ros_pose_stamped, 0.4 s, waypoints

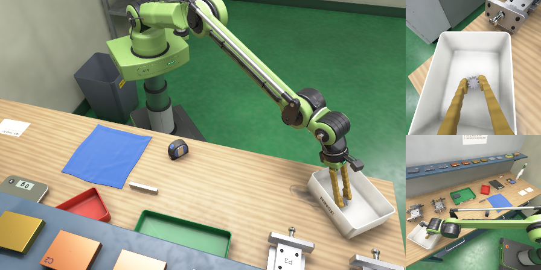R 1173 205 32, 49 9 -87, 17 -99 0, 26. Camera 1351 -375 837, -59 30 -75, 48 88 -2
pose: {position: {x: 1.1726, y: 0.2053, z: 0.0316}, orientation: {x: -0.963, y: -0.083, z: -0.255, w: 0.024}}
gripper: {position: 0.0256}

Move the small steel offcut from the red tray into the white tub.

pose: {position: {x: 1.1733, y: 0.2052, z: 0.0310}, orientation: {x: -0.963, y: -0.083, z: -0.256, w: 0.024}}
gripper: {position: 0.0397}
